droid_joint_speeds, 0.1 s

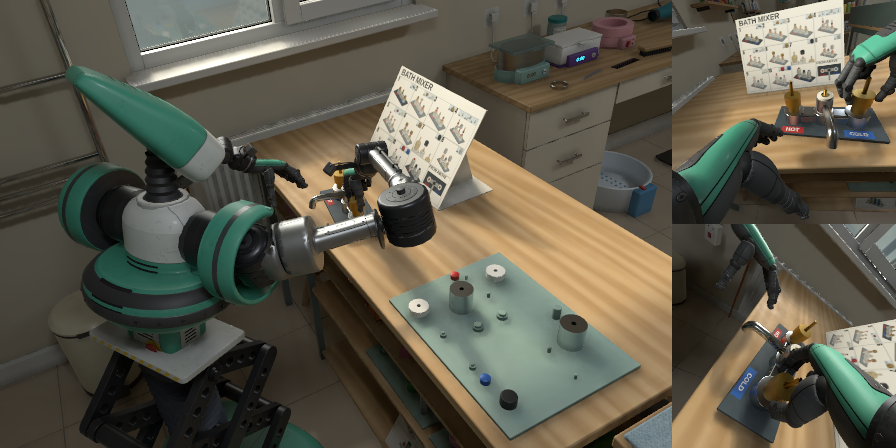R joints 124 59 -114 107 103 -45 -7, 546 -158 88, 0 0 -100, 64 76 -1, 43, tips 15 18 124, 24 76 126, 6 76 125, -10 41 66, -22 40 59. L joints 46 36 -31 118 51 -73 43, 528 54 71, -6 -46 -89, -97 23 -5, 96, tips 15 12 123, 21 -106 124, 4 -106 125, -13 -107 122, -28 -104 102. Torso joints 165. Base. Camera -527 -834 927, 67 47 -58, 51 -85 -10

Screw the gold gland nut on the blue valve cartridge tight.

[-0.67, -0.42, 0.78, -0.97, 1.07, -1.15, -2.53, 0.55, 0.000, 0.000, 0.000, 0.000, 0.000, 0.000, 0.000, 0.000, 0.000, 0.000, 0.000, 0.000, 0.008, -0.010, 0.008, 0.02, -0.01, 0.00, -0.03, 0.01, -0.01, -0.01, 0.00, 0.000, 0.000, 0.000, 0.000, 0.000, 0.000, 0.000, 0.000, 0.000, 0.000, 0.000, 0.000, 0.000, 0.000, 0.000, -0.006, 0.000, 0.000, 0.00]
